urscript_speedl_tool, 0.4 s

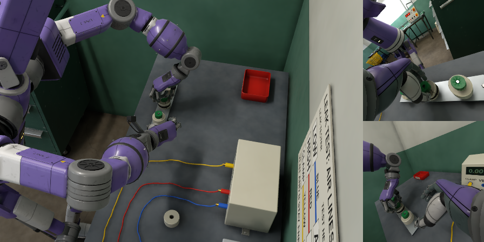R -68 1003 815, -19 64 74, 97 0 25, 57, tips 15 11 124, 24 83 126, 6 83 125, -10 40 67. L -67 1078 1012, 0 100 -2, 98 1 19, 36, tips 15 -21 124, 24 -72 126, 6 -72 125, -10 -40 66. Base. Camera 1937, 0 77 64, 100 0 0

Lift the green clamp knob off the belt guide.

speedl(in_tool([0.000, 0.000, 0.000, 0.00, 0.00, 0.00]), a=5) # right
rq_move(101) # right
set_thumb([0.000, 0.000, 0.000]) # right
set_index([0.000, 0.000, 0.000]) # right
set_middle([0.000, 0.000, 0.000]) # right
set_ring([0.000, 0.000, 0.000]) # right
speedl(in_tool([0.000, 0.001, -0.002, 0.00, 0.01, 2.01]), a=5) # left
rq_move(160) # left
set_thumb([0.000, 0.000, 0.000]) # left
set_index([0.000, 0.000, 0.000]) # left
set_middle([0.000, 0.000, 0.000]) # left
set_ring([0.000, 0.000, 0.000]) # left
set_base([0.000, 0.000, 0.000])
